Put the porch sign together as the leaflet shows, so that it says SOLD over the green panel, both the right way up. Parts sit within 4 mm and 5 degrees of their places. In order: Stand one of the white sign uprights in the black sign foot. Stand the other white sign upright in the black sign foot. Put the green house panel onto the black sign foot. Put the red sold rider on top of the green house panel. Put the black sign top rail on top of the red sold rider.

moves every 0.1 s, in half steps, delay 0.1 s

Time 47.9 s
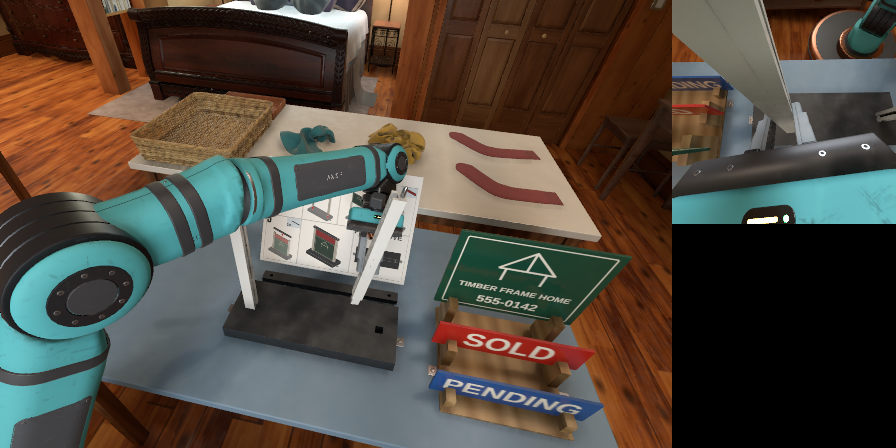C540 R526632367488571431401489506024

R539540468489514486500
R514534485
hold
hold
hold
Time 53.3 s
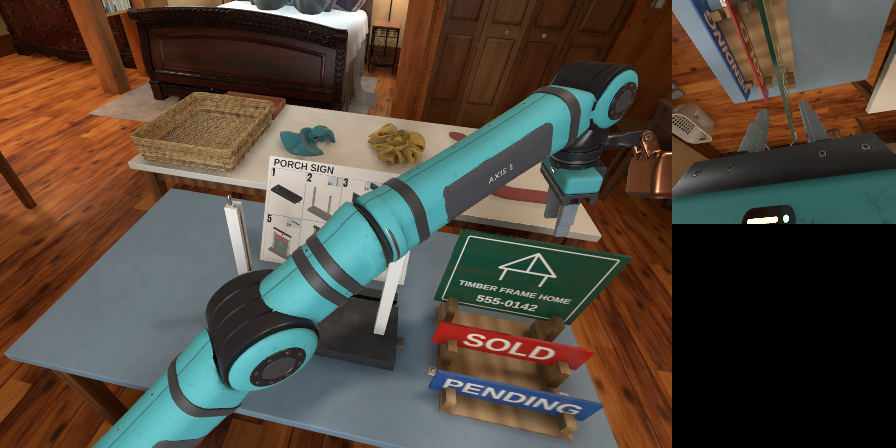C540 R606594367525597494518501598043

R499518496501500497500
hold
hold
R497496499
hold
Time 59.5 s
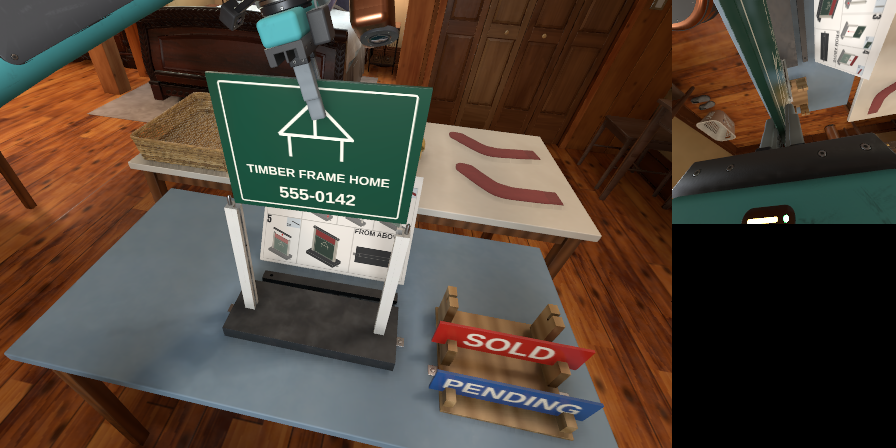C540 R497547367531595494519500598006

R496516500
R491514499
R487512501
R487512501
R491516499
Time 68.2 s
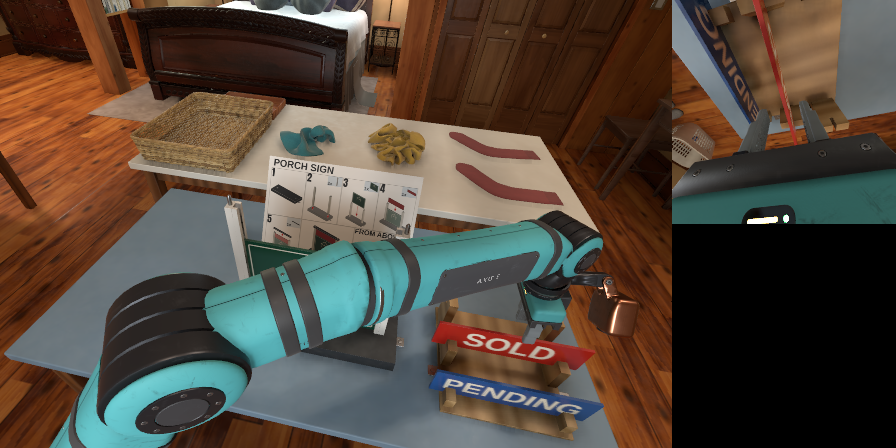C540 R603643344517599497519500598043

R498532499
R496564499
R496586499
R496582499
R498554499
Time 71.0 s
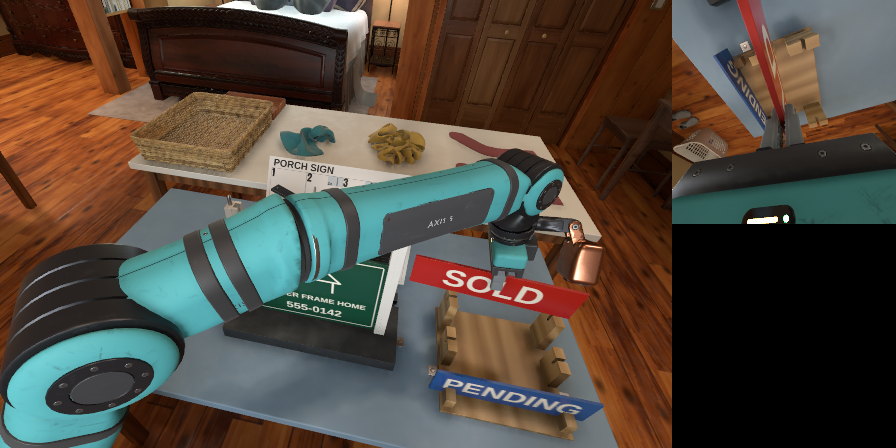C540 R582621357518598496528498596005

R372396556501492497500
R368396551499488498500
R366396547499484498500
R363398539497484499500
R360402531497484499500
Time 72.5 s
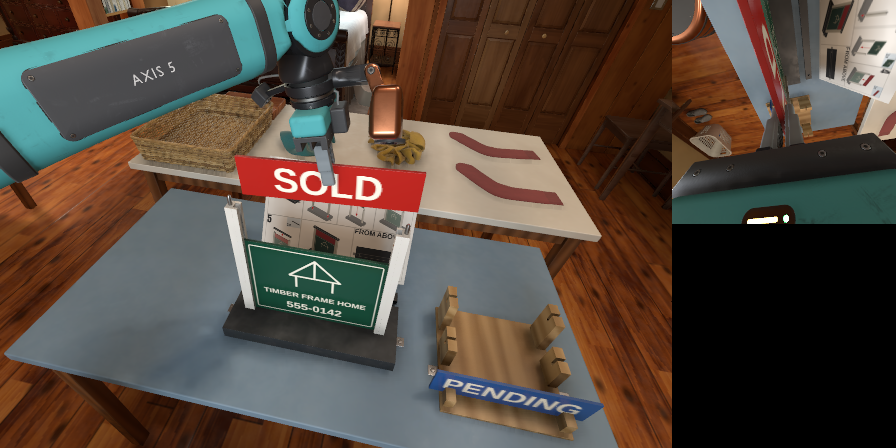C540 R500576368521598497518500598005

R486532494
hold
hold
hold
hold
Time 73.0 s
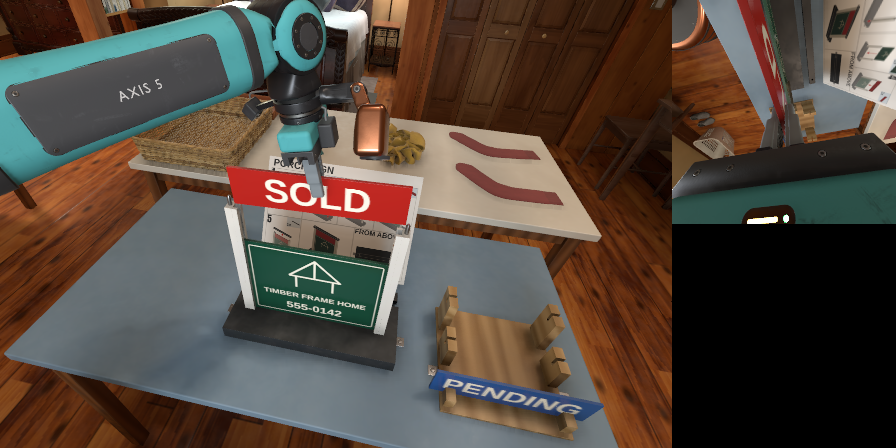C540 R497581367521598496519500598005

R500500500
R498504501
R498510501
R498514501
R494514500
R489514499
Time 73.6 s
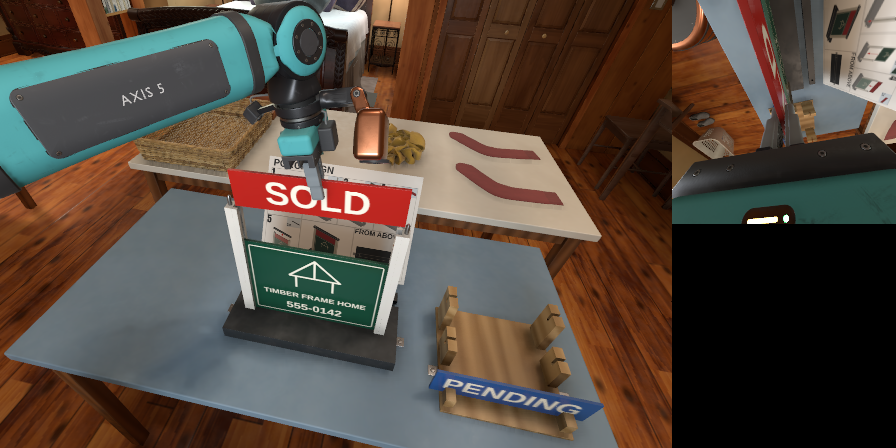C540 R498583367521598496519500598005

R487514500
R489518499
R496520499499502503500
R501524497499500504500
R503528497500500506500
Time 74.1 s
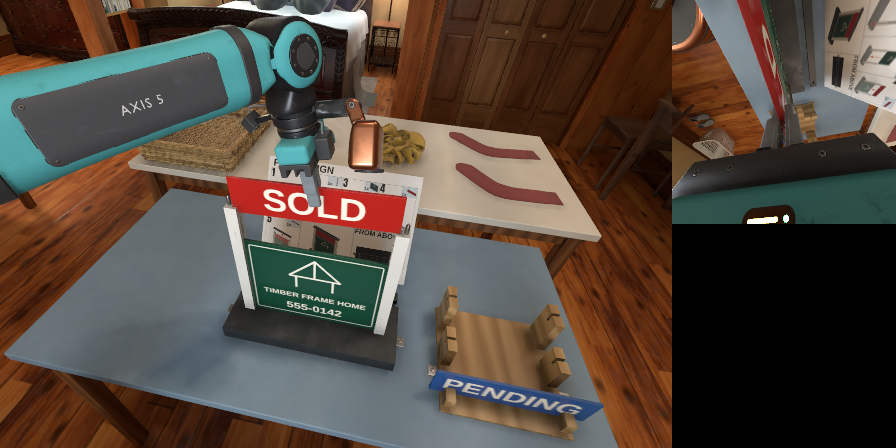C540 R496587368520598496519500598005

R505530496502500506500
hold
R501510497
R497502499501500502500
hold
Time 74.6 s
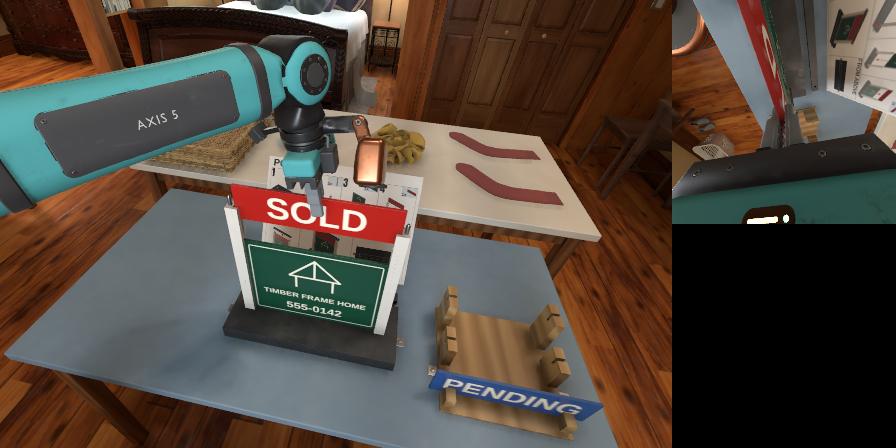C540 R498591367517598497519500598005

hold
hold
R484518501
R468538504
R456558505
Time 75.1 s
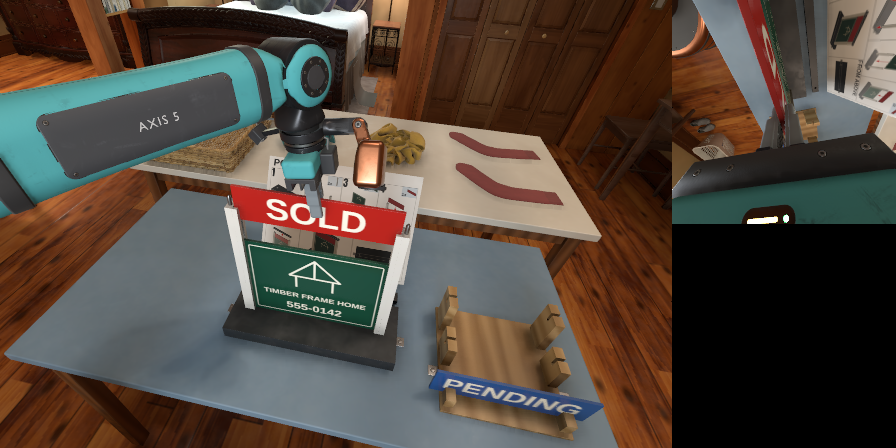C540 R497593368517599496519500598005

R454562506
R462558506
R468550506
R474534504
hold
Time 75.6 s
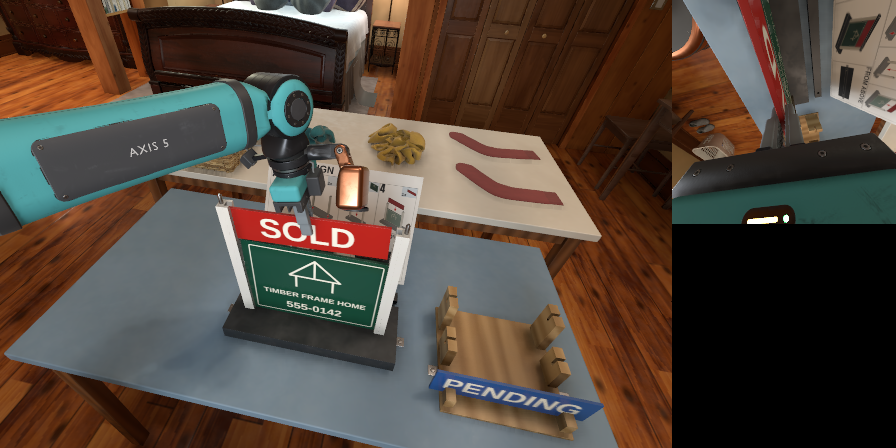C540 R493604368519598496520500598006

hold
hold
R484506503
R492500502501498504500
R499498503
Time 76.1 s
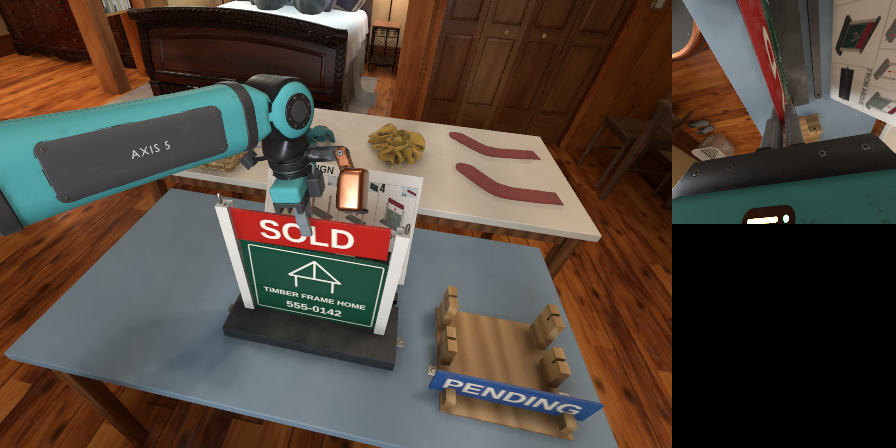C540 R493604368519598496519500598005

R504498499502498506500
R508498498
R511498495502500508500
R513498494
R513498494502502508500
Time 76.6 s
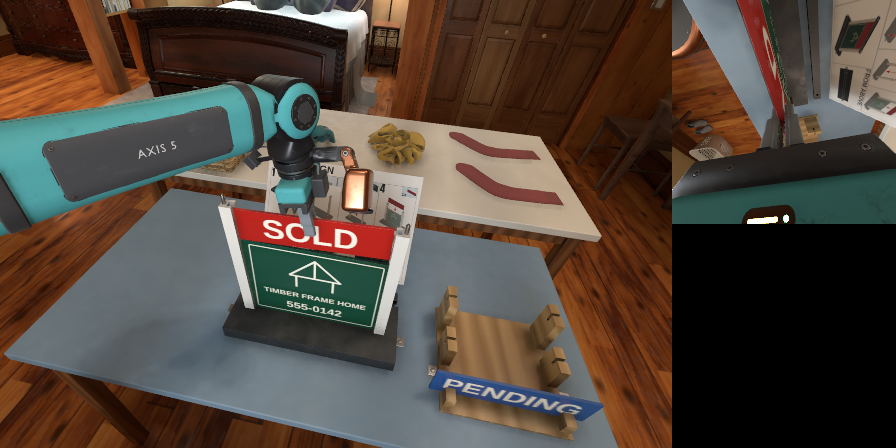C540 R495604368517598497518500598005

R511500495
R509502495
R505506496501500502500
R501506498
R499504498
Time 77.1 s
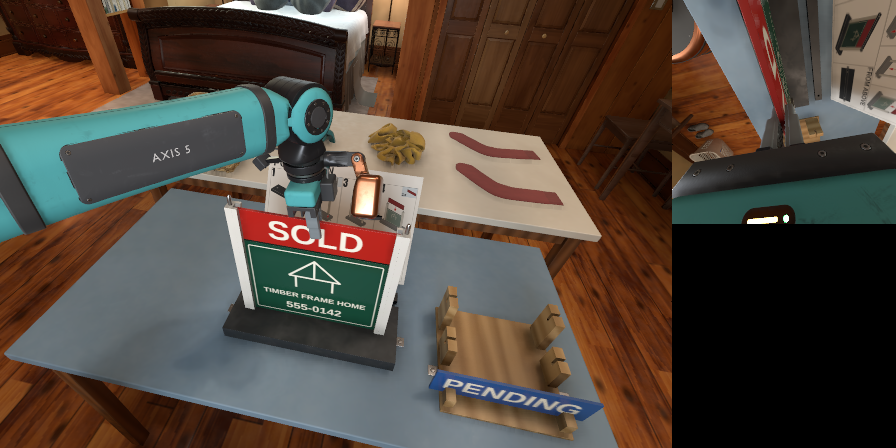C540 R497605367514599498519500598005

hold
hold
R498498499500500500534
hold
hold
hold
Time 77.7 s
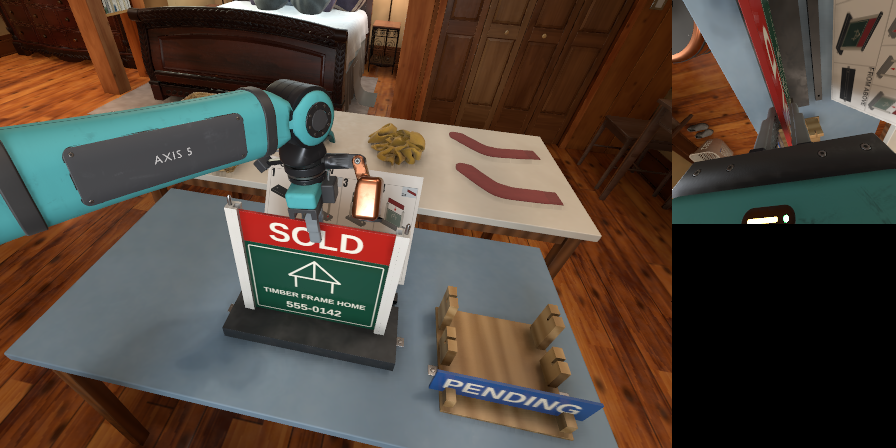C540 R497606367514599497519500598037

hold
hold
R498466499
R498436499
R498412501
R496410509499500496500
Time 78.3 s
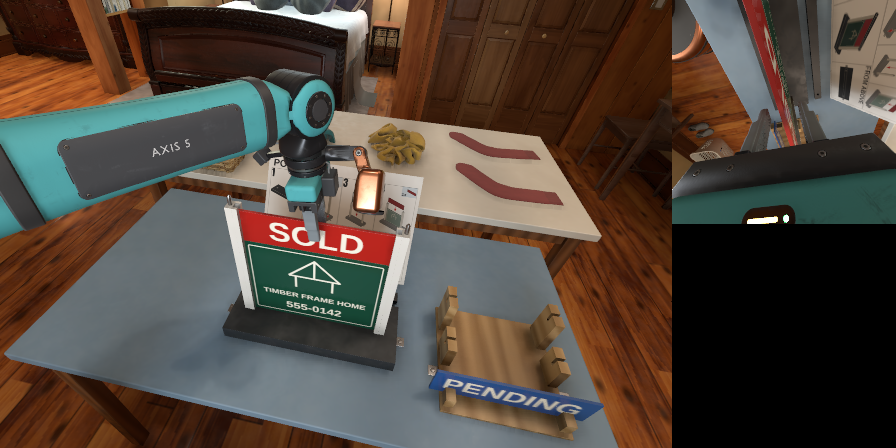C540 R497600367514599498519500598039

R495430539499498488500
R488456572496496478500
R480502602492494467500
R471548616488494460500
R465594604484496457500
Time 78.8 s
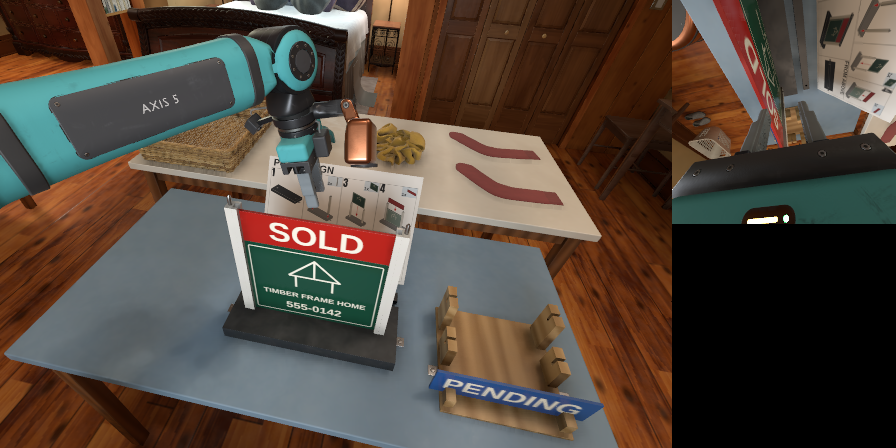C540 R496591379526596495517500599039

R462624584483496459500
R461644559484498461500
R462654543488498464500
R461658534494500465500
R462662531501500468500
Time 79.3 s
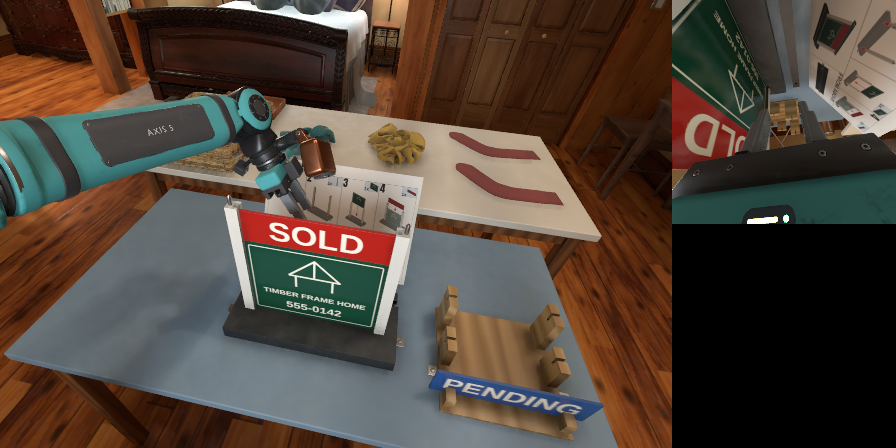C540 R489617394552584485517507598039

R465662528506500474500
R470662525509500481500
R480652517509500488500
R487640510
R495618503
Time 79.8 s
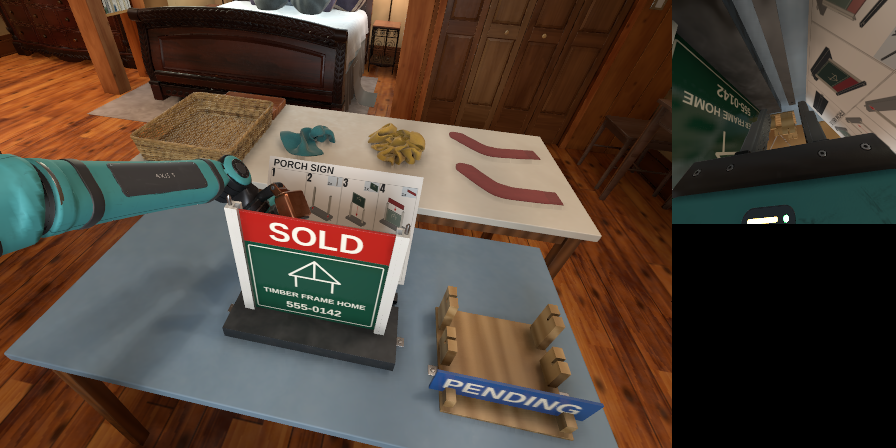C540 R483650399564575488518501598039

R497596499
R499562498
hold
hold
hold
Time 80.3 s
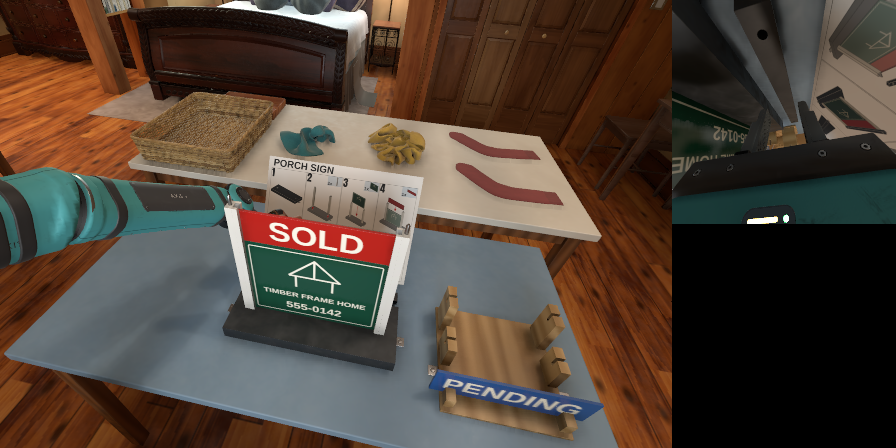C540 R483665400565575488518500598039

hold
R497530499
R497560499
R498582501498498501500
R498576501
R499552498
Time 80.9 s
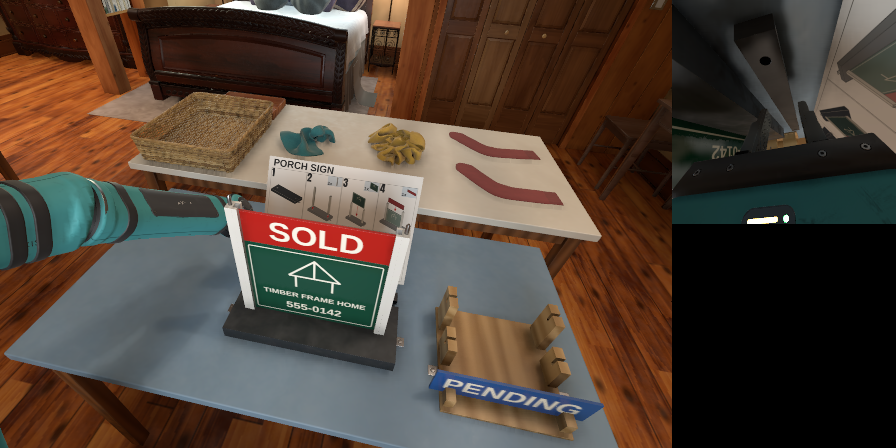C540 R483674400565576488517500598039

hold
hold
hold
hold
R499498498500500500461
hold
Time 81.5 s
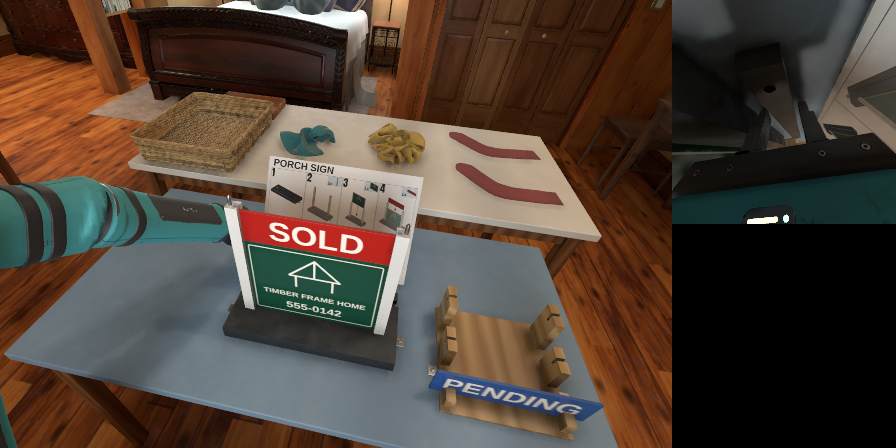C540 R483679400564576489517501599039

hold
hold
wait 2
R499476498
R499456498
R499438498
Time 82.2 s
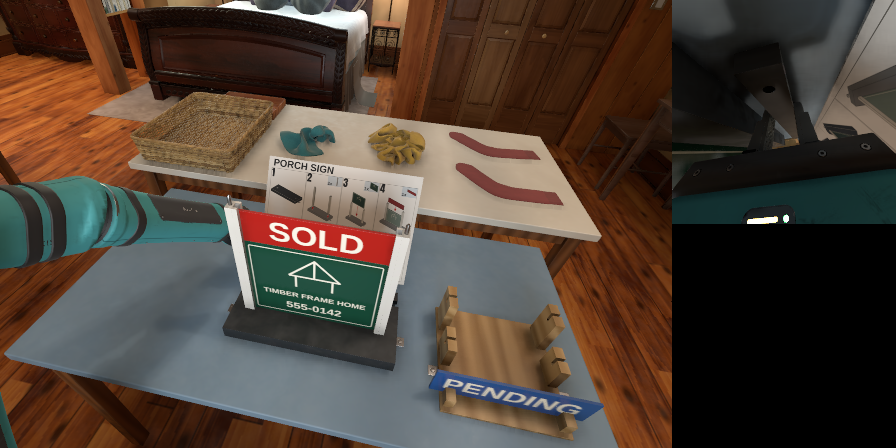C540 R483678400564576488517501599027

R499436498
R498452501
hold
hold
R499494498501500497500
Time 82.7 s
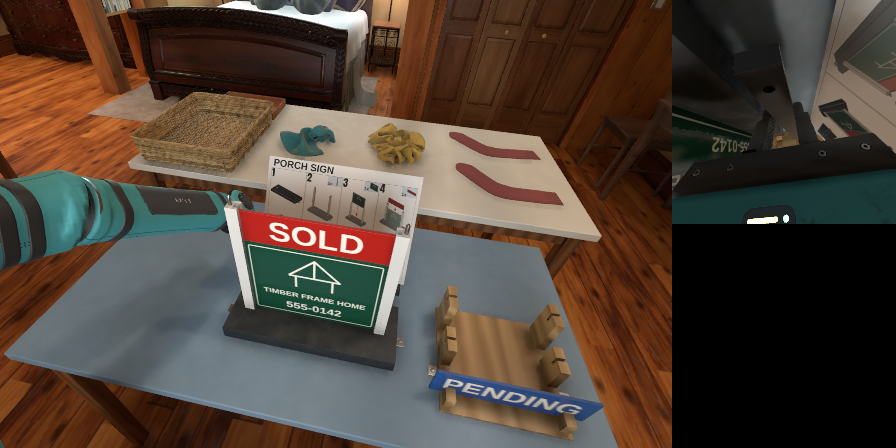C540 R483669400564576488517501599027

hold
hold
hold
R499468498
R499436498
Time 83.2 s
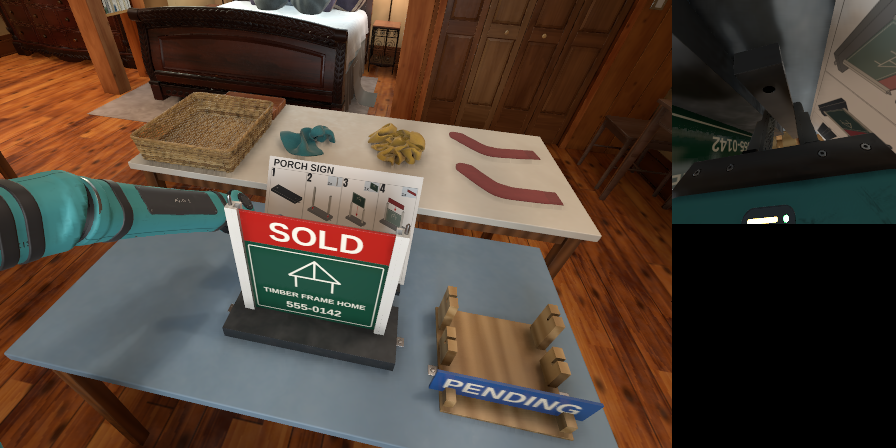C540 R483669400564576489517500599027

R499398498
R499372498
R496356498501502497500
R492342495
R490338495501504497500
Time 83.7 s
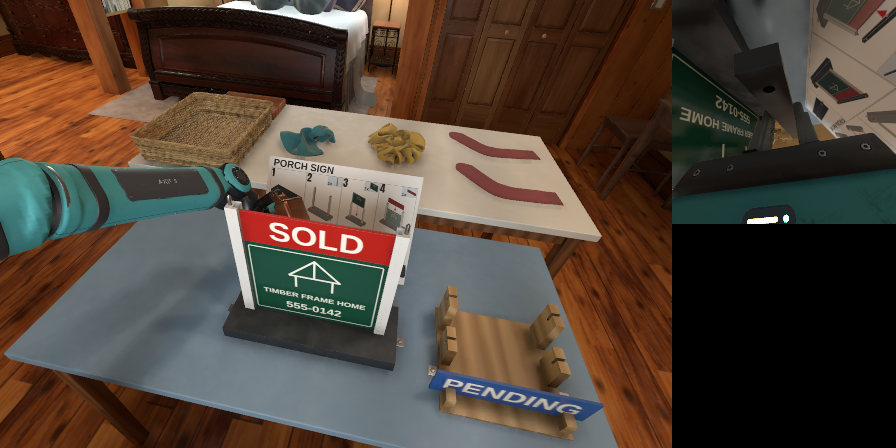C540 R483648400564576489517500598027

R489336493
R490336492501504497500
R491336489
R490336480
R489338469
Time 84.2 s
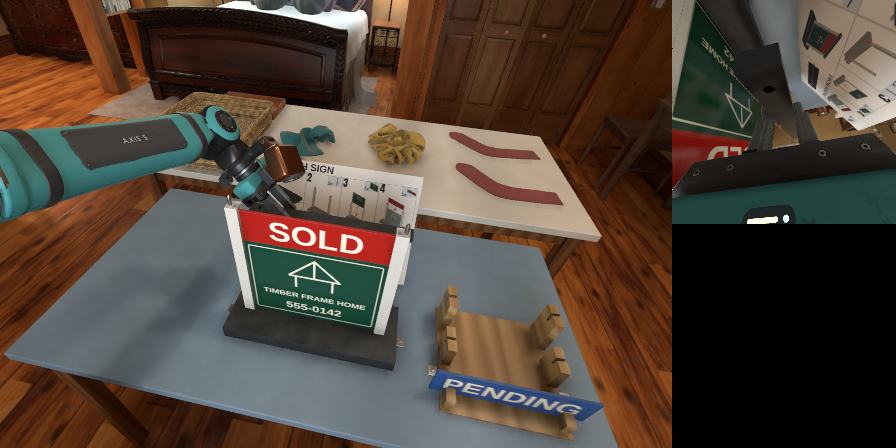C540 R481616399564576488520499598027

R485344452
R483354434
R478370412
R474390395499498498500
R472422392
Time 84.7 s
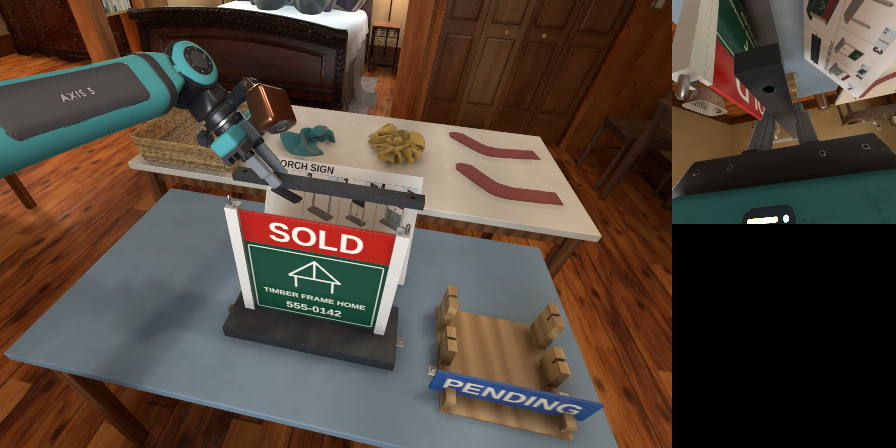C540 R478587387564576488520499598027

R475458402
R481498434
R490524462
R495528484
hold
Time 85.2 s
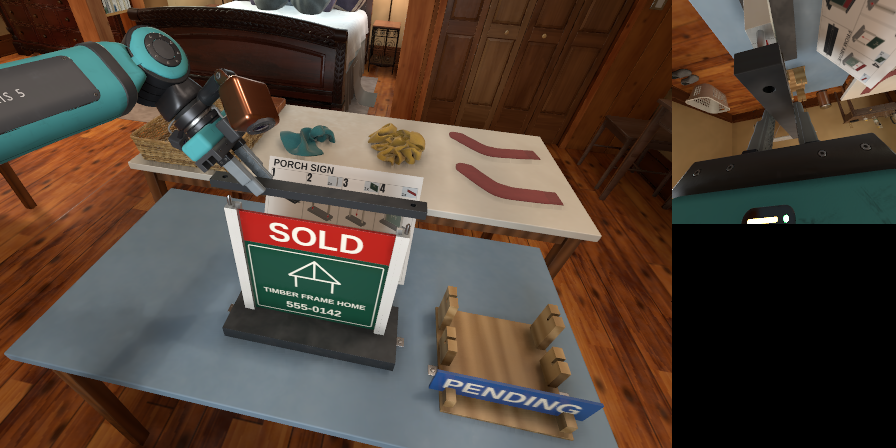C540 R474583372565575488519500598027

R498504497500500500500
R498498497
hold
hold
R499506498499500498500
R499518498
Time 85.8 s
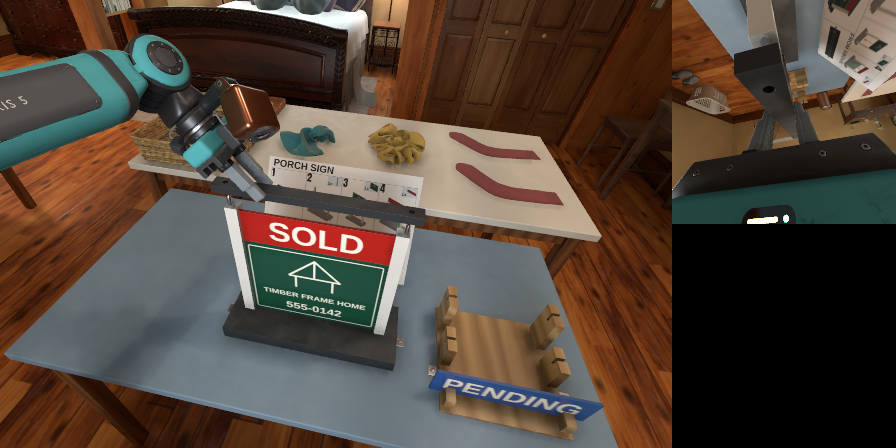C540 R474585372564576488519500598027

R498526501
R497530499
R497530499
R499532498
R499524498
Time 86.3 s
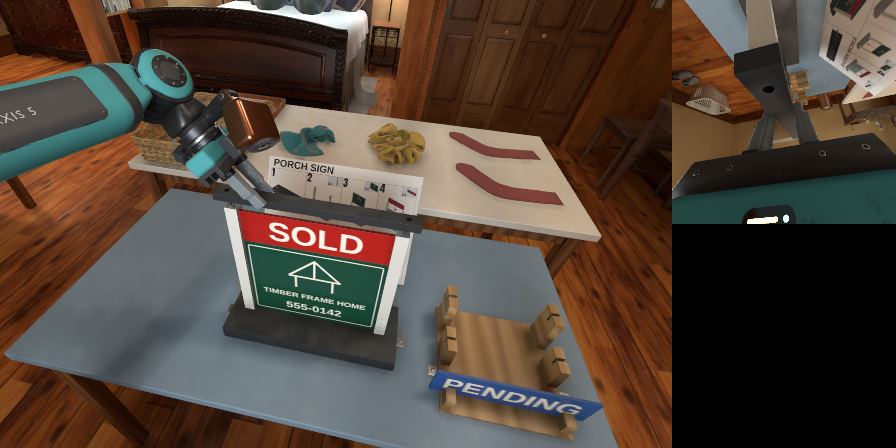C540 R474590372564576488519500598027

hold
hold
hold
R499498498500500500533
hold
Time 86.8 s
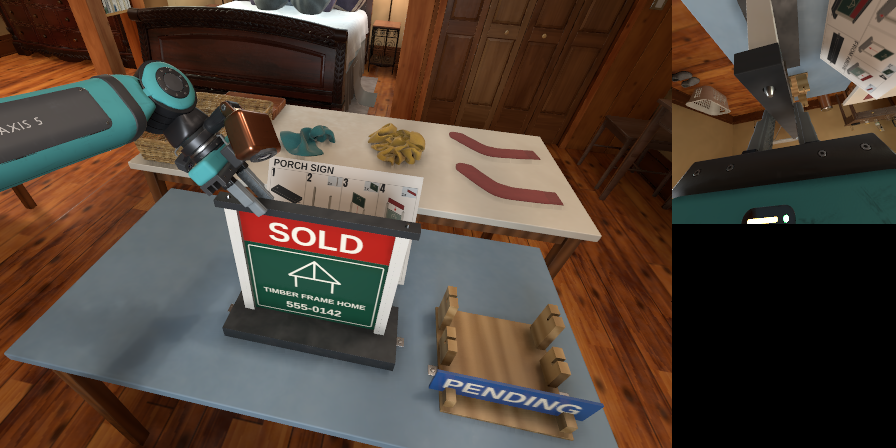C540 R474593372564576488519500598027

hold
hold
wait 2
R499468498
R499436498
R499398498
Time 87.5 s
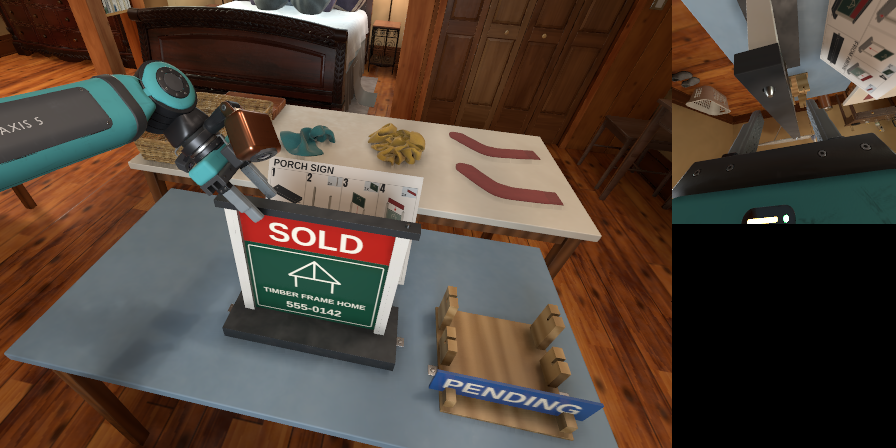C540 R474591372564576488519500598060

R500380496
R501384497
R501402497
R499436498
hold
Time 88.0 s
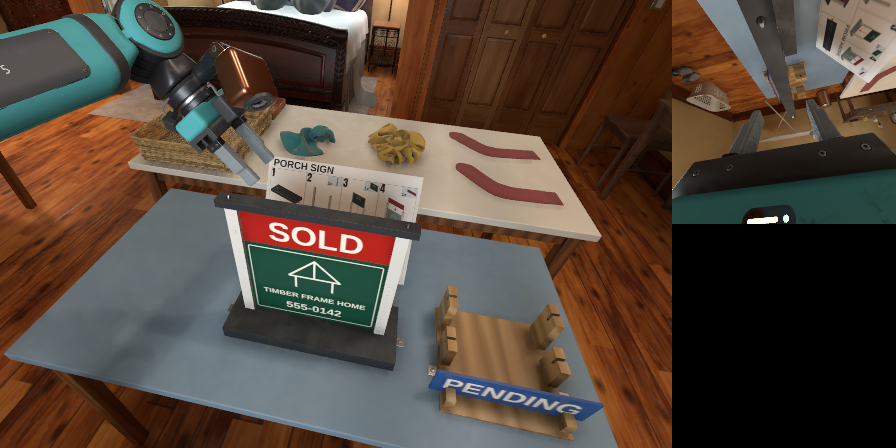C540 R474571372564576488519500598060

hold
hold
hold
hold
hold
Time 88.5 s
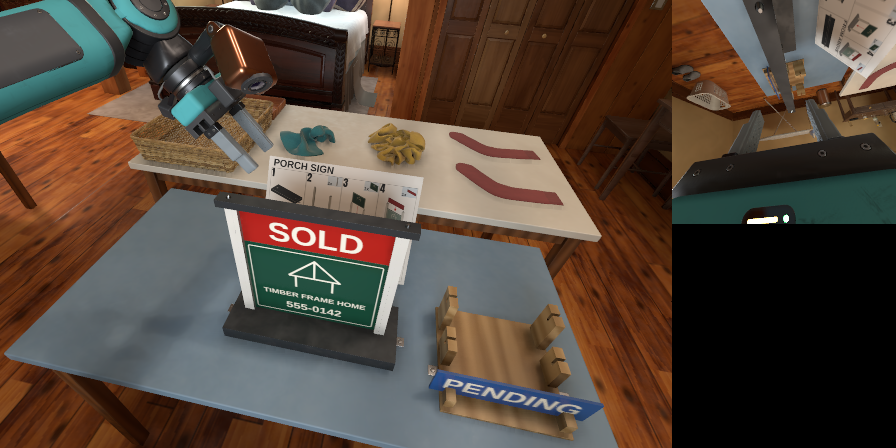C540 R474568372564576488519500598060

hold
hold
hold
hold
hold
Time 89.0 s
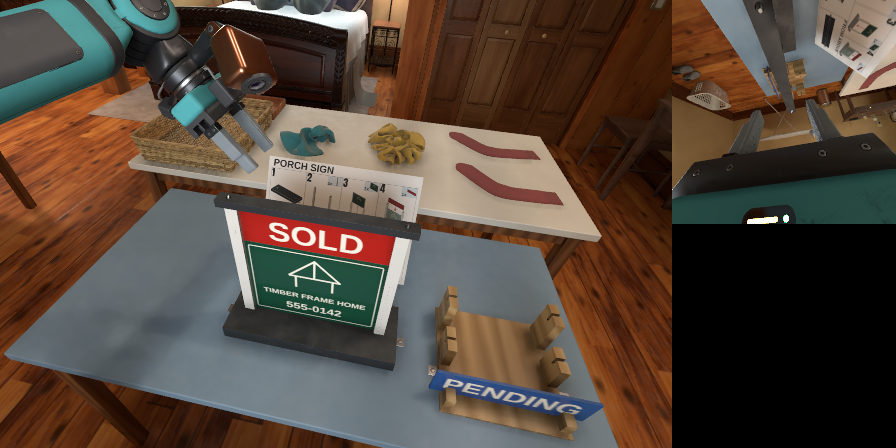C540 R474568372564576488519500598060

done
